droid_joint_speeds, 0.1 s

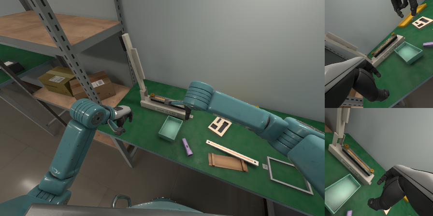R joints 61 24 -68 112 26 -105 83, 476 -96 207, 0 0 -100, 96 -28 0, 30, tips 15 15 124, 15 77 125, 6 44 74. L joints 14 18 -15 128 19 -95 11, 420 179 170, -1 0 -100, -96 28 1, 26, tips 15 -18 124, 16 -74 125, 6 -44 73. Torso joints 403. Base. Camera 117 4 637, 66 3 -75, 5 -100 0

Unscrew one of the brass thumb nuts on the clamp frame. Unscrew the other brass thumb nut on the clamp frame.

[-0.19, -0.43, -0.29, -0.25, -0.31, -0.26, 0.59, 0.72, 0.000, 0.000, 0.000, 0.000, 0.000, 0.000, 0.000, 0.000, 0.000, 0.23, 0.04, -0.08, -0.39, 0.30, 0.19, -0.38, 0.83, 0.010, -0.104, -0.012, 0.013, 0.129, -0.023, 0.000, -0.008, -0.021, 0.002, 0.000, 0.000, 0.00]
